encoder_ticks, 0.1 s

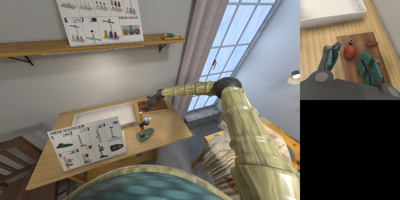R joints 94 17 53 77 -46 -27 132, 858 98 69, 10 56 -82, 98 -18 0, 62. Torso joints 764. Camera 133 7 819, 74 7 -67, 9 -100 0
3113,2237,2650,2928,1521,1740,3546,62,764

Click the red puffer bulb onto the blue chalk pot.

3099,2221,2648,2909,1525,1747,3541,62,764
